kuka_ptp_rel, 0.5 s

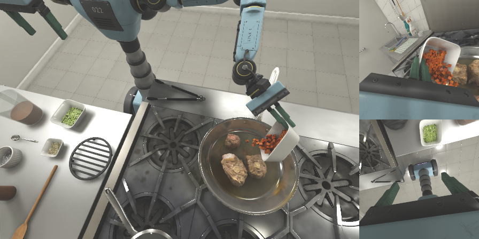R joints 133 11 -95 85 -48 97 -106, 357 4 369, 0 0 -100, 0 -100 0, 110. L joints 36 103 -58 98 2 -45 73, 411 760 198, 64 74 -20, 52 -61 -60, 4. Torso joints 316. Camera 675 539 666, -40 -19 -90, -27 96 -8

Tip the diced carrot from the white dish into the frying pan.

L: PTP_REL {A1 -1.15, A2 -2.34, A3 -6.21, A4 6.07, A5 -21.69, A6 -17.66, A7 8.68}
L: GRIP(0.4)
